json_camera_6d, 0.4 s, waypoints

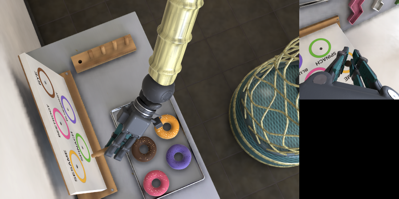R -98 144 1178, -52 77 37, 11 49 -87, 14. Camera 1428, 0 -25 -97
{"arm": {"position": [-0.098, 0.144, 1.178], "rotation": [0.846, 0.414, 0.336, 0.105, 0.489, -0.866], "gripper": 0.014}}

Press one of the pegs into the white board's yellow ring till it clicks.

{"arm": {"position": [-0.123, 0.157, 1.179], "rotation": [0.847, 0.380, 0.372, 0.151, 0.498, -0.854], "gripper": 0.000}}
